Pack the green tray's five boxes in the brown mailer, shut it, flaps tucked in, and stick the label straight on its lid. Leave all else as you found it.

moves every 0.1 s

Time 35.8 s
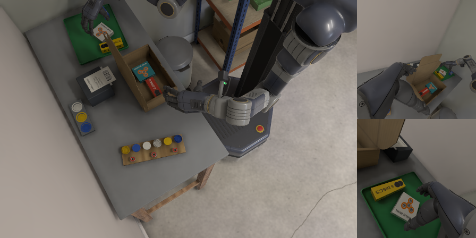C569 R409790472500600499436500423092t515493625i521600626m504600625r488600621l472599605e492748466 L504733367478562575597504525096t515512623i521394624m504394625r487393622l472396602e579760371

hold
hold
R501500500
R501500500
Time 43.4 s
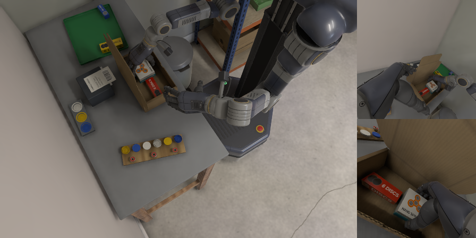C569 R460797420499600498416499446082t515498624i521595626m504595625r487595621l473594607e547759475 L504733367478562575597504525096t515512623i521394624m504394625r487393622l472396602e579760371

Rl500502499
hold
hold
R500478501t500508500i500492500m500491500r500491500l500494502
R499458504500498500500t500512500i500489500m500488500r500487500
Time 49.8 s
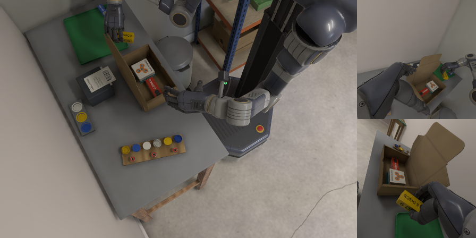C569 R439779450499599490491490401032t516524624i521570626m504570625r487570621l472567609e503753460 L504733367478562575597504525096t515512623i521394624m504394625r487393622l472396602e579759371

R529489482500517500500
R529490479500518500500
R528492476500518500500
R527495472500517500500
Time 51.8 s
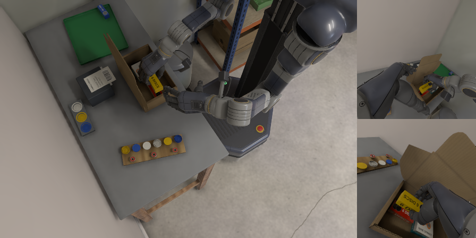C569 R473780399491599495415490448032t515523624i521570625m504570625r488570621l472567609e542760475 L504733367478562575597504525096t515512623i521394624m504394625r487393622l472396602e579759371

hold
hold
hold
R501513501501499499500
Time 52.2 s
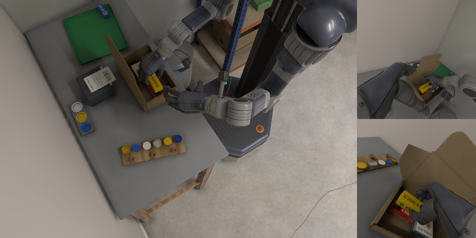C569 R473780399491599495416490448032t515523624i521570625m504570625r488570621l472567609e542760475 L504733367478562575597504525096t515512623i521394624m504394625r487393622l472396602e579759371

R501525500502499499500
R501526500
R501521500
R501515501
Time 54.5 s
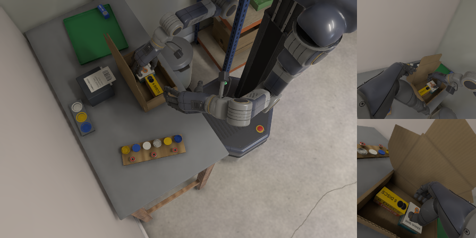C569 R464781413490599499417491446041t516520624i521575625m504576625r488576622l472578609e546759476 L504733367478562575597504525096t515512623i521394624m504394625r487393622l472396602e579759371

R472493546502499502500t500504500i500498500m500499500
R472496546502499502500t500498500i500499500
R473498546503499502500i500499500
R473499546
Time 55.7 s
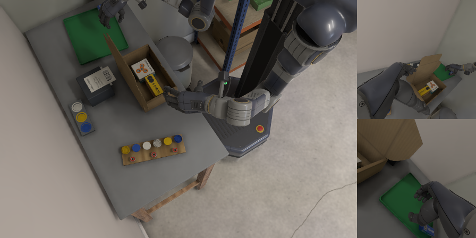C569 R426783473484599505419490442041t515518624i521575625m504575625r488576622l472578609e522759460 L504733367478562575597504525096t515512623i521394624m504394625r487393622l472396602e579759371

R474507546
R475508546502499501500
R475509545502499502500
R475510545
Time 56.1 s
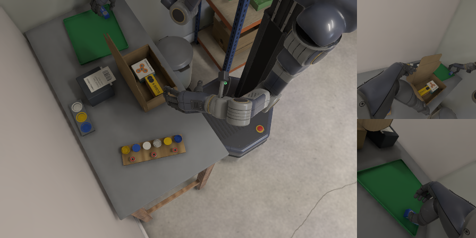C569 R415787490482598507420490441041t515518624i521575625m504575625r488576622l472578609e505754463 L504733367478562575597504525096t515512623i521394624m504394625r487393622l472396602e579759371

R477509542501500501500
R487505526
R497501508
hold
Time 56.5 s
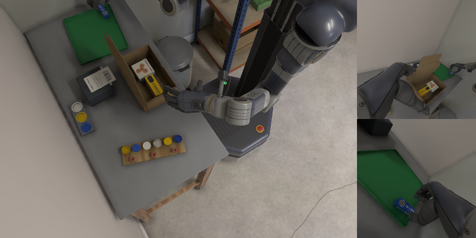C569 R408790502482598507420490441041t515518624i521575625m504575625r488576622l472578609e495749469 L504733367478562575597504525096t515512623i521394624m504394625r487393622l472396602e579759371

hold
hold
hold
R501499499
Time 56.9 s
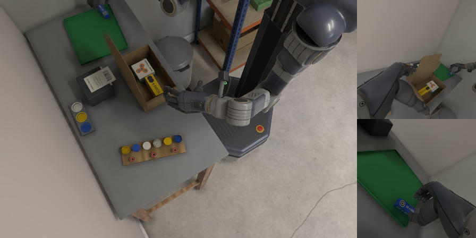C569 R408790502482598508420490441041t515518624i521575625m504575625r488576622l472578609e495749469 L504733367478562575597504525096t515512623i521394624m504394625r487393622l472396602e579759371

hold
hold
hold
R502510499
R502522499501500501500
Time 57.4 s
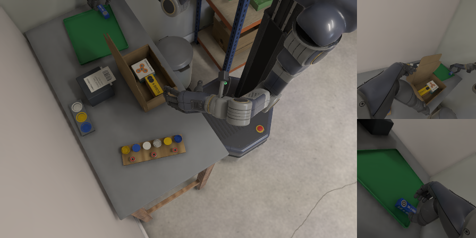C569 R408793501482598508420490441041t515518624i521575625m504575625r488576622l472578609e496750469 L504733367478562575597504525096t515512623i521394624m504394625r487393622l472396602e579759371

R502525500
R502521500
R501512500
hold
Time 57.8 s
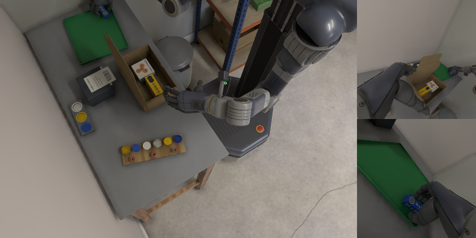C569 R408801502481598508420490441041t515518624i521575625m504575625r488576622l472578609e497750469 L504733367478562575597504525096t515512623i521394624m504394625r487393622l472396602e579759371

hold
Rt500504500i500496500m500497500r500496500l500497500
Rt500512500i500489500m500489500r500488500l500489500
Ri500488500m500489500l500489500
Rt500502500i500498500m500499500r500495500l501494500
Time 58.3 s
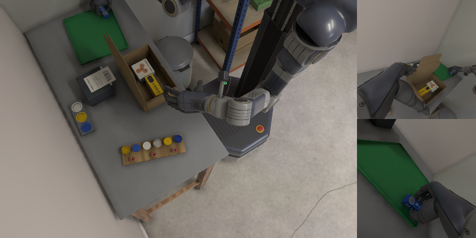C569 R408801502481598509420490441029t515525624i521568625m504569625r488568622l472571610e497750469 L504733367478562575597504525096t515512623i521394624m504394625r487393622l472396602e579759371

Rt500504499i500498499m499500500r500496500l501495500
Rt500510497i500496498m500499499
Rt501515496i500492498m500495499
Rr500497499l500498500
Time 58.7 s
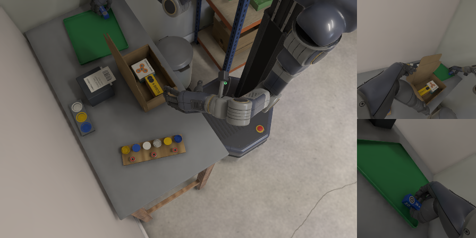C569 R408801502481598509420490441022t516529624i521565625m504566625r488564622l473564610e497750469 L504733367478562575597504525096t515512623i521394624m504394625r487393622l472396602e579759371

Rt500512497
Rr500497499
hold
R502496499
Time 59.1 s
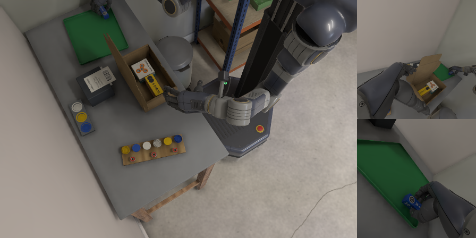C569 R408801501481598509420490441021t516529624i521565625m504565625r488564622l473563610e497750469 L504733367478562575597504525096t515512623i521394624m504394625r487393622l472396602e579759371

R504482494
R508468487500501500500e506504487
R516466474500502500500
R523472462500503500500
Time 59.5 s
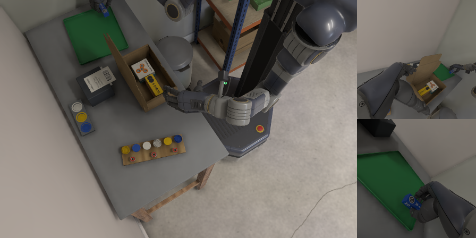C569 R412790496481598509419490442021t516529624i521565625m504565625r488564622l473563610e501753464 L504733367478562575597504525096t515512623i521394624m504394625r487393622l472396602e579760371

R526477456
R527480456500502500500
R527483456
R528486455500501500500
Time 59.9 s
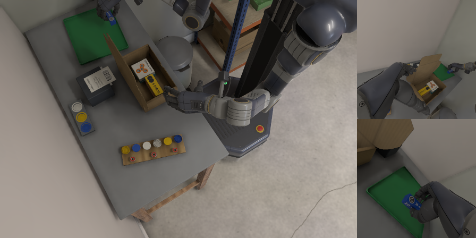C569 R422782479481598510417490445021t516529624i521565625m504565625r488564622l473563610e519759460 L504733367478562575597504525096t515512623i521394624m504394625r487393622l472396602e579760371

R528488454499501500500
R528490454499501500500
R529492454500501500500
R529494454500501500500
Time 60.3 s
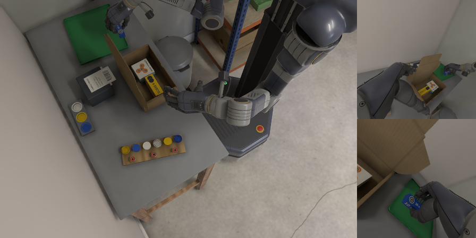C569 R436777456481598510416490446021t516529624i521565625m504565625r488564622l473563610e536761464 L504733367478562575597504525096t515512623i521394624m504394625r487393622l472396602e579760371

R529497454
R530499454499501500500
R530501455
R529503455
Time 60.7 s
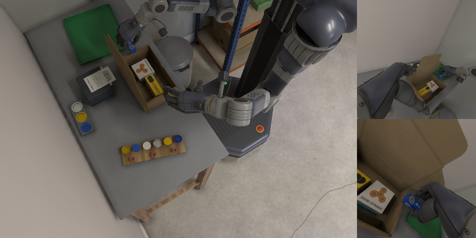C569 R449777436481598510416489447021t516529624i521565625m504565625r488564622l473563610e546760472 L504733367478562575597504525096t515512623i521394624m504394625r487393622l472396602e579760371

R529506454
R528507457
R518505475
R506501492
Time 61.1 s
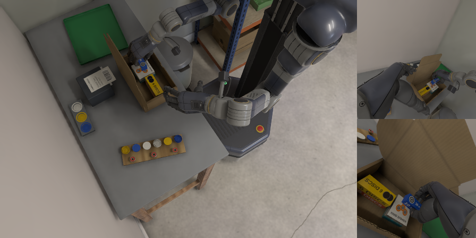C569 R460780419481598510416489447021t516529624i521565625m504565625r488564622l473563610e547759477 L504733367478562575597504525096t515512623i521394624m504394625r487393622l472396602e579760371

hold
hold
R500499501500501500500
hold
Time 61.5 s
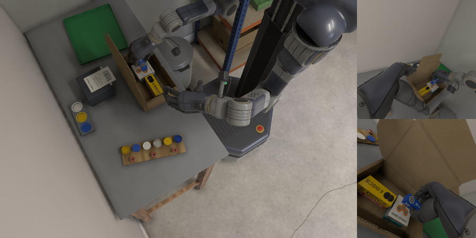C569 R460780419481598510416489447021t516529624i521565625m504565625r488564622l473563610e546759477 L504733367478562575597504525096t515512623i521394624m504394625r487393622l472396602e579760371

R501508501500499500500
R501524503501496502500
R501529504501496503500
R502521503
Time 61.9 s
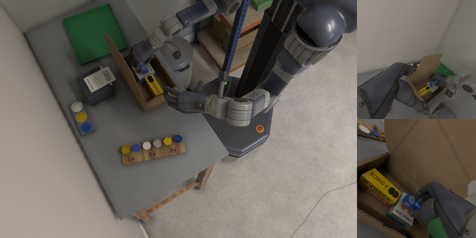C569 R460788420479597511418488444021t516529624i521565625m504565625r488564622l473563610e550758480 L504733367478562575597504525096t515512623i521394624m504394625r487393622l472396602e579760371

R501511501t499506498i500496499m500499499r500499500
Rt500501500i500499500m500499500r500500501
R501500500t500498500i500502500m500502500r500502500l500502500
Rt500497500i500503500m500503500r500503499l500503500
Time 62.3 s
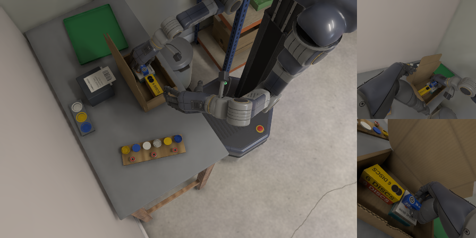C569 R460791420478597510418488444023t516528624i521566625m504565625r487565623l473563610e550758480 L504733367478562575597504525096t515512623i521394624m504394625r487393622l472396602e579760371

Rt500496500i500504500m500504500r500504499l500505500
Rt500496500i500504500m500504500r500504500l500504500
Rt500496500m500503500r500506500l500509500
Rm500502500
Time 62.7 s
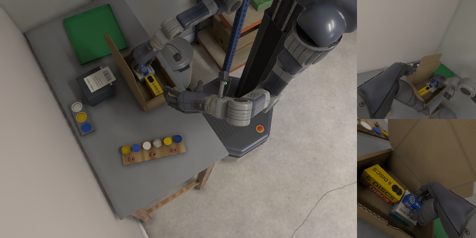C569 R460791420478597510418488444032t516524624i521570625m504570625r487570622l473569610e551758480 L504733367478562575597504525096t515512623i521394624m504394625r487393622l472396602e579760371

Ri500501500m500502500
hold
hold
hold
R501477500t500504500i500496500m500496500r500495500l500496500 L496510506494503502500t500496501i500505501m500505500r500505500l500503502
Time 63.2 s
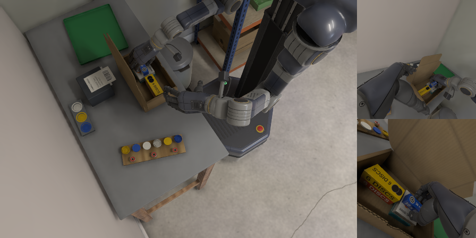C569 R460791420478597510418488444035t515522624i521571625m504572625r487573622l473575610e551758480 L504733367478562575597504525096t515512623i521394624m504394625r487393622l472396602e579760371

R501455498499500500500 L490521511488506505500
R501447495496500501500r500495500 L488525514486507506500i500506501m500505500r500505500l500503502
R501449493494500502500t499503500i500496500m500496500r500495500l500495500 L488525514486507506500t500493500i500506500m500505500r500505500l500504502
R501449492493500502500t499503500i500496500m500496500r500495500 L489524513486507506500t500494500m500505500r500505500
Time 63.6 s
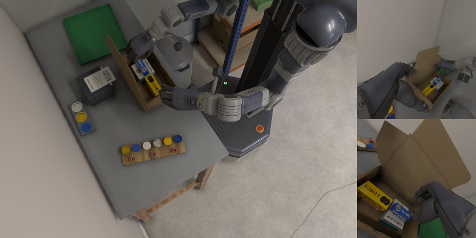C569 R460773418477597506418484445027t516526624i521567625m504568625r487568622l473571610e546760476 L499742371480573566598514515093t515508624i521401625m504399625r488399622l472399604e583760374

R501449491493500502500i500496500r500495500l500495500 L489524513485507506500t500494500i500504500m500505500r500505500l500503502
R502449490493500502500t500503500i500496500m500496500r500495500l500494500 L489525513485507506500t500495500i500505500m500505500r500505500
R502449491493500502500t500503500i500496500m500496500r500495500l500494500 L489525514486507506500t500494500i500505500m500505500r500505500l500502501
R502449491493500502500t500503500i500496500m500496500r500495500l500494500 L489525514486507506500t500494500i500505500m500505500r500505500l501505502
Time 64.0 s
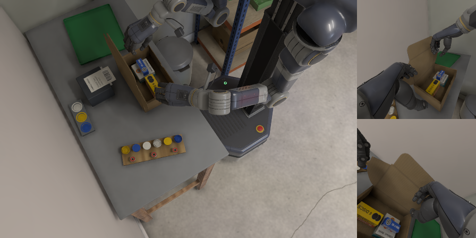C569 R461748413474596494419475447018t515529624i521562625m504563625r487561622l472563610e535761465 L493755377480585548597525497077t515499624i521408625m504406625r488406622l472404606e587761376

R500450490492500502500t500503500i500496500m500496500r500495500l500494500 L489525513486507505500t500494500i500505500m500505500r500505500l500505502
R495453487493500502500t500504500i500496500m500496500r500495500l500494500 L489525513486507505500t500494500i500505500m500505500r500505500
R487459484494500502500i500496500m500496500r500495500l500494500 L489525514486507506500t500495500i500505500m500505500r500505500l500504501
R474476478496500501500t500504500i500495500m500496500r500495500l500495499e470486469 L489525514486507506500t500495500i500505500m500505500r500505500l500507501
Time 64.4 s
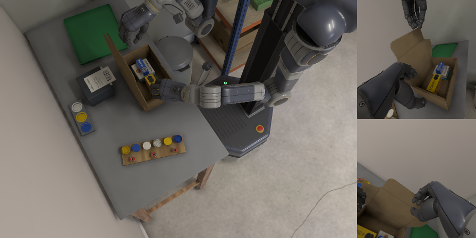C569 R458727407471594484420467450009t515533624i521557625m504558625r487554622l472556610e518757449 L488767381477592531594529481064t515492624i521414625m504412625r488412622l472409609e590761377

R465493477498500500500t500504500i500495500m500496500 L489525514486508506500t500495500i500505500m500505500r500505500l500507501
R476500485t500504500i500495500m500496500 L489525513486508506500t500495500i500505500m500505500r500505500l500506500
R492501496499500501500t500504500m500496500 L490523513487506506500t500496500i500505500m500505500r500505500l500505500
Rt500504500m500496500 L495513509492504504500t500496500i500505500m500505500r500505500l500504500
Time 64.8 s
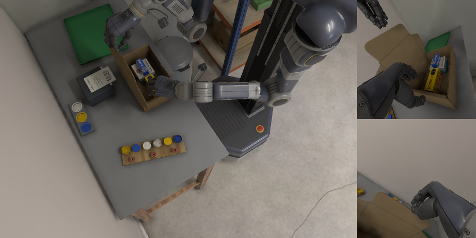C569 R448726400471594483420466451000t515538624i521552626m504553625r487551622l472553609e512754444 L482778386472595514588531464052t515487624i521420625m504418625r488418622l472418609e591761377

Rt500504500 L500504503t500496500i500505500m500505500r500505500l500505500
Rt500504500 Lt500496500i500505500m500505500r500505500l500505500
Rt500503499i499497499 Lt500496500i500505500m500505500r500505500l500504500
Rt501508497i499494498m500498499 L501499500t500496500i500505500m500505500r500505500l500505500
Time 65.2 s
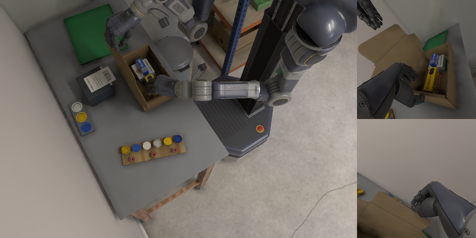C569 R448726400471594482420466451000t515541625i522552626m504550625r487551622l472553609e513754444 L482779387471595512587531462043t515483624i521426625m504424625r488423622l472423609e591761377

Rt501507497i499495498 Lt500496500i500505500m500505500r500505500l500505500
Rt501503499i500497499m500499500 Lt500496500i500505500m500505500r500505500l500505500
Lt500496500i500505500m500505500r500505500l500505500
Lt500496500i500505500m500505500r500505500l500505500
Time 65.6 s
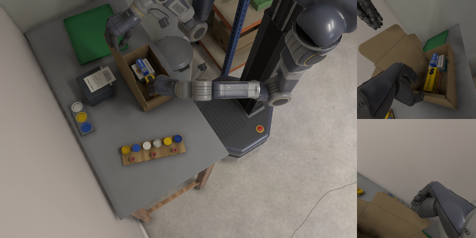C569 R448726400471594482420466451000t515541624i521551626m504550625r487551622l472553609e513754444 L482779387472595513587531462031t515478624i521433625m504431625r488430622l472429609e591761377

Lt500496500i500505500m500505500r500505500l500505500
Lt500496500i500505500m500505500r500505500l500505500
Lt500496500i500505500m500505500r500505500l500505500
Lt500496500i500506500m500505500r500505500l500506500
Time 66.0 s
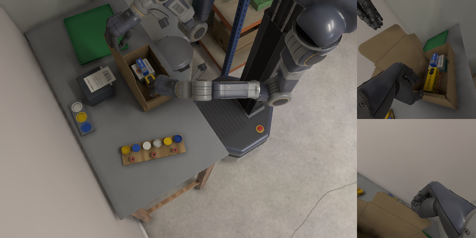C569 R448726400471594482420466451000t515541624i521551626m504550625r487551622l472553609e513754444 L482779387472595513587531462021t516473624i521439626m504437625r488436622l472436609e591761377

Lt499495500i500506500m500505500r500505500l500506500
Lt499495500i500506500m500505500r500505500l501506500
Lt500495500i500506500m500505500r500505500l501506500
Lt500495500i500506500m500505500r500505500l500506500
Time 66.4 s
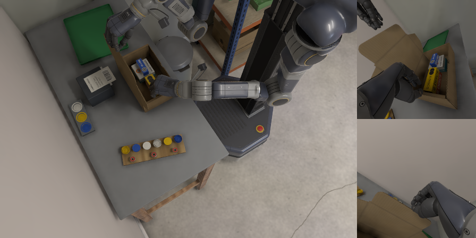C569 R448726400471594482420466451000t515541624i521551626m504550625r487551622l472553609e513754444 L482779387472595513587531462009t515468624i521445626m504443625r488442622l473443609e591761377

Lt500495500m500505500r500505500l500504500
Lt500495500m500505500r500505500
R501501500 L501502500t500495500m500504500
R501506500 L501509500500499500500t500495500
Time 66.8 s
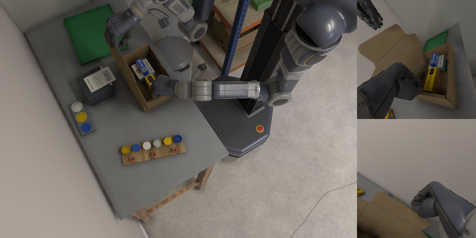C569 R448726400471594482420466451000t515541624i521551626m504550625r487551622l472553609e513754444 L482780387472595513587531462000t515462625i521449626m504449626r488448622l472447609e591761377

R502510500 L502513500t500495500
R502511500 L502512501t501492497i500504498m500502498
R504510502 L501508500t502485494i499509496m500504498
R508506505499500502500i499496499r500498500l500499500 Lt502484493i499510496m500504498
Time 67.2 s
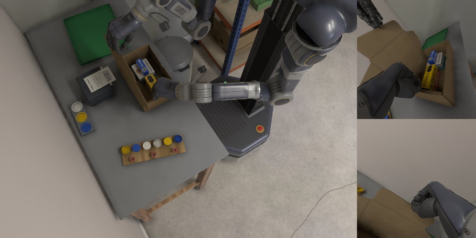C569 R449730400470594482420465451000t515541624i521551626m504550625r487551622l472553609e517756448 L482784387471595512587531463000t515457624i521449626m504450625r488449622l472447609e593761377

R512506507499500502500t501507498i499494498m500499499r500496500l500496500 Lt504473486i498517492m500507496
R513507507499500502500t501512496i499491497m500497499 L500502500t502483492i499513495m500505498
R513510508499500502500t501507498i500495498m500499500 Lt502487495i499511496m501503499
R514513508499500502500m500498500 Lt504478488i497516492m501506497
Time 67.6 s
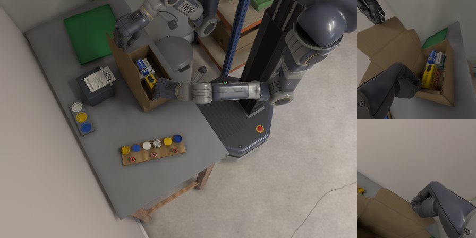C569 R454731403465592479422460452000t514542624i521550626m504550624r487547622l472549609e524759454 L482785387471595512587531463000t515454622i522448626m504452624r488449622l472447609e593761377

R515517509499500501500t501508498i499494498 Lt505470482i497521489m501508495
R514523509499500501500t501508497 Li497521489m501508495
R512530508499500502500t502507498i499496499 Lt506471483
R510535506499500502500
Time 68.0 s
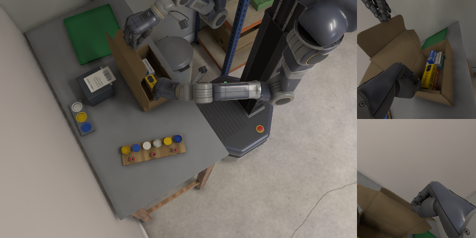C569 R460736407461589477424454453000t514541624i521549625m504549624r487547622l472549609e536761467 L482785387471595512587531463000t515452621i522449626m505451624r488449622l472447609e593761377

R507530504498500503500 Lt505474484i497520490m500508496
R505526503497500503500 Lt503481490i498515494m499505498
R503526502497500503500 Lt501490494i499510496m499502499
R500526500497500504500 Lt500499499i498505499m499500501
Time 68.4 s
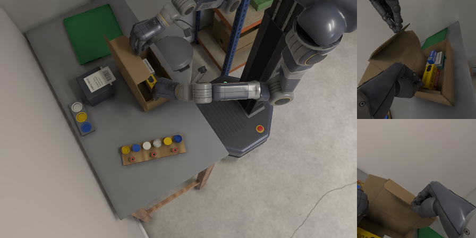C569 R462747409456586473427449455000t514540624i521549625m504549624r487547622l472549609e550758482 L482785387471595512587531463000t515449620i526454624m504452624r488449622l472447609e593761377

R496526498498500504500 Lt499508502i496496502m499498502
R493525496498500504500i500498499r500504500l500504500 Lt499507502i498497501
R494512497t502509497i500497499 Lt499507501
R502485502501500497500t502510497 Li500499500
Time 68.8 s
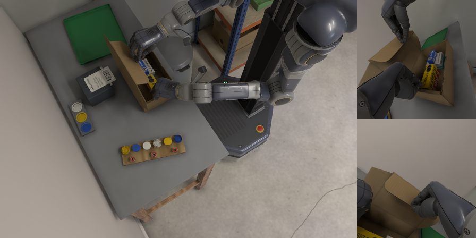C569 R460755407452583470430444457000t514540624i521549625m504548624r487550622l472551609e554756486 L482785387471595512587531463000t514453620i522451625m503452624r488449622l472447609e593761377

R507462504504500494500t502509497 L500498500i501498501
R506451502504500494500t502511497i499495498 L500491500t499506501m499497502
R502457500502500496500t502511496m500498499 L500487500
R501477500 L501491500i501497501
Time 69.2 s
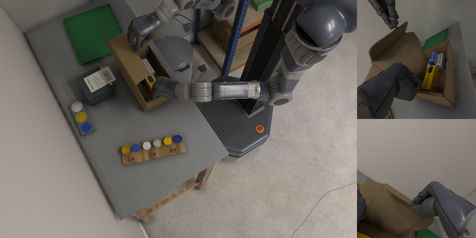C569 R462738408458587474426451454000t514542624i521549625m504549625r487551622l472553609e542760473 L482782387472595512588531463000t514454619i523451625m503452625r488449622l472447609e592761377

Rt502508497i499496498m500499499
R502499501t502509497
Rt502511496i500495498m501498499 Lt501491497i499506498m501502498
Rt503513496i500495498 Lt503477490i498514494m501506496
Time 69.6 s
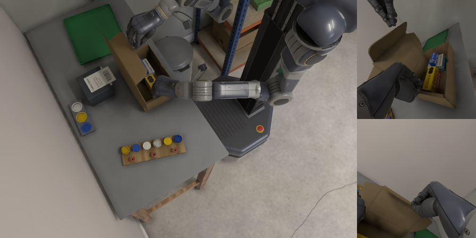C569 R462736409459587474425451454000t513541624i521549625m504549624r487551622l472553609e541761472 L482781387471595512588531463000t513458620i524449626m503450626r488449622l472447609e592761377

Lt505469484i497519491m501509495
Rt502507498i499498499m500499500 Lt503479489i496511494m501507496
Rt501501499i500501500m500501500 Lt501495498i498502499m502503499
Ri500502500 Lt501505503i501499500m502501500
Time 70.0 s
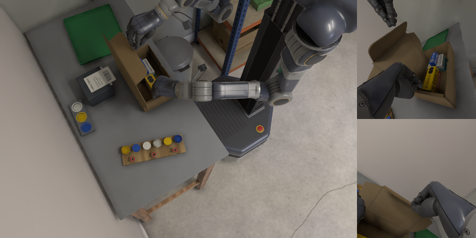C569 R462736408459587474425451454000t513541624i521549625m504549625r487551622l472553609e541761472 L482781387472595512588531463000t514444616i524457622m502452624r488449622l472447609e592761377

Rt501503499 Lt499513507i499493503m501499501
R501499501t501505498m500499500 Lt498514506i500494501m500499500
R492497510499499496500t501503499i501506502m500501501r500502500l500502501 L502490493502497499500t498516506i501494502m500497501r500498500l500498500
R478494525496498489500t501495500i501510502m500509501r500509500l499508501 L503474482507491497500t498523506i502487503m500491501r499491500l499492500
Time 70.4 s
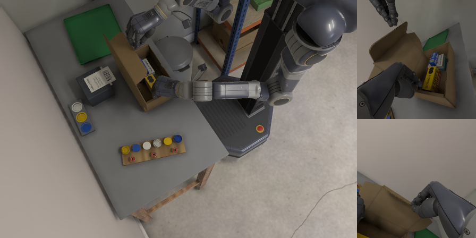C569 R461736410461588474424453454000t514540624i521550625m504550625r487551622l472553609e540761470 L482779386472595513588531465000t514446617i523452624m503450625r488449622l473447609e592761377

R472494535495497485500t501486500i501517501m500513501r500513500l500515501 L505466476510487496500t497530506i503479503m499483502r500488500l499486500
R472496538494496484500t500484500i500517499m500516500r500515500l500513500 L508468476510486495500t497532506i503478503m500482501r500485500l500487500
R473502536494496484500t500488500i500507498m500511500r500509500 L508471478510487495500i501484501m501487500r500491500
R473507534494497484500t500495500i500507499r500506500l501505499 L506473479511487495500t501508500m501494499r500493500l501494500
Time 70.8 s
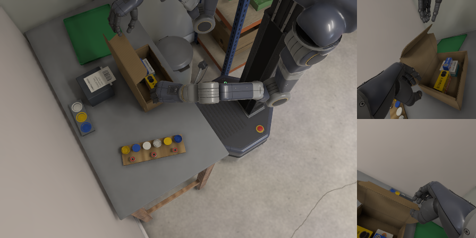C569 R448735425484592465417468453025t514526624i522566626m504566625r487566622l472567610e521759457 L485766376474594522595529488028t511476623i526431627m503433626r487434622l472433609e589761376

R472513529494497485500i500503500 L503476480511487495500t502501500i498499499r500497500
R471518524494497485500i499502500 L499479480510487495500i498501499m500499500
R470521518495497484500l500501500 L494482481510486495500i497501499
R469523512495497484500 L490485484510486496500t501499501
